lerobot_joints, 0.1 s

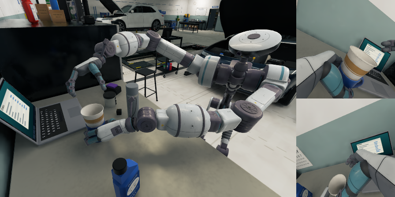R joints 2 119 26 78 -48 30 -135, 873 -555 228, 44 64 -62, 82 -57 -1, 107, tips 21 -6 153, 30 121 154, 6 121 154. L joints 118 -14 -82 41 78 -26 75, 915 -498 54, -7 -88 -48, -100 8 0, 72, tips 21 -11 153, 30 -102 155, 6 -105 154. Torso joints 384. Camera 1185 -49 514, -72 -45 -53, -54 84 2
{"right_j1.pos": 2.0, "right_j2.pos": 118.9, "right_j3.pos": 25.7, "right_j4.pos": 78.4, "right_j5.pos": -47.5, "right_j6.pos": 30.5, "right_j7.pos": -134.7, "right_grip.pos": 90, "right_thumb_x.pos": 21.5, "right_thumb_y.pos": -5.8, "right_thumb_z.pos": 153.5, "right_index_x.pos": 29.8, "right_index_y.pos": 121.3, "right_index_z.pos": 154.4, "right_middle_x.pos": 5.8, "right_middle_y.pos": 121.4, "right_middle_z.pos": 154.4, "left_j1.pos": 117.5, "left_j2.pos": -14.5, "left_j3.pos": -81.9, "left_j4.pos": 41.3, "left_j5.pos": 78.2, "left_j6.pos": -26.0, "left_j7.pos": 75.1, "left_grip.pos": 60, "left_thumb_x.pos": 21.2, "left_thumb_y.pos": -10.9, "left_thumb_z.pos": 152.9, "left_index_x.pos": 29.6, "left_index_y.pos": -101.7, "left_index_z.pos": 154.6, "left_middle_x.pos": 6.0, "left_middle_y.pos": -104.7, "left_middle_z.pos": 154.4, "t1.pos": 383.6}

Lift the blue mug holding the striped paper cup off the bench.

{"right_j1.pos": 2.1, "right_j2.pos": 118.9, "right_j3.pos": 25.6, "right_j4.pos": 78.4, "right_j5.pos": -47.6, "right_j6.pos": 30.5, "right_j7.pos": -134.7, "right_grip.pos": 89, "right_thumb_x.pos": 21.5, "right_thumb_y.pos": -6.0, "right_thumb_z.pos": 152.7, "right_index_x.pos": 29.8, "right_index_y.pos": 121.3, "right_index_z.pos": 154.4, "right_middle_x.pos": 5.8, "right_middle_y.pos": 120.9, "right_middle_z.pos": 154.4, "left_j1.pos": 117.7, "left_j2.pos": -14.4, "left_j3.pos": -81.8, "left_j4.pos": 41.4, "left_j5.pos": 78.2, "left_j6.pos": -26.1, "left_j7.pos": 75.2, "left_grip.pos": 47, "left_thumb_x.pos": 22.8, "left_thumb_y.pos": -36.3, "left_thumb_z.pos": 151.0, "left_index_x.pos": 29.6, "left_index_y.pos": -85.7, "left_index_z.pos": 153.2, "left_middle_x.pos": 6.0, "left_middle_y.pos": -95.8, "left_middle_z.pos": 153.5, "t1.pos": 383.7}
